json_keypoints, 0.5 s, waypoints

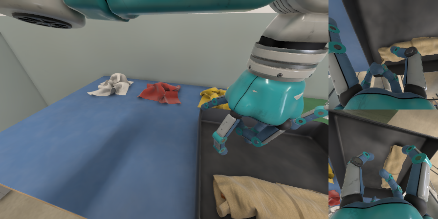R 339 -260 107, 0 0 -100, -82 58 0, 21, tips 0 -36 126, 58 0 123, 0 -2 105, -83 0 115. L 331 -80 102, 0 0 -100, 55 -84 0, 46, tips 0 30 123, 98 0 106, 0 -30 124, 17 0 79. Base. Head 11 35. Camera 163 17 277, 80 16 -58, 20 -98 0
{"right": {"points": [339.8, -260.2, 226.5, 356.0, -271.8, 106.5, 322.9, -248.3, 106.6], "thumb": [0.0, -35.9, 125.7], "index": [58.1, 0.0, 123.2], "middle": [0.0, -2.0, 104.9], "ring": [-82.6, 0.0, 114.7]}, "left": {"points": [330.2, -80.0, 221.6, 349.1, -107.7, 101.7, 312.6, -52.3, 101.5], "thumb": [0.0, 29.9, 123.0], "index": [98.0, 0.0, 106.4], "middle": [0.0, -29.9, 123.6], "ring": [17.2, 0.0, 79.1]}, "base": [0.0, 0.0, 0.000], "head": [0.200, 0.618]}

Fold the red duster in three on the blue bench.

{"right": {"points": [366.5, -215.4, 238.5, 394.1, -226.2, 119.6, 358.2, -191.8, 118.6], "thumb": [0.0, -33.4, 124.0], "index": [57.4, 0.0, 123.3], "middle": [0.0, 10.4, 114.7], "ring": [-88.3, 0.0, 112.8]}, "left": {"points": [351.4, -23.7, 229.8, 376.3, -52.0, 111.2, 345.8, 6.9, 109.3], "thumb": [0.0, 30.5, 123.8], "index": [97.6, 0.0, 107.0], "middle": [0.0, -29.8, 123.7], "ring": [17.3, 0.0, 79.6]}, "head": [0.199, 0.619]}
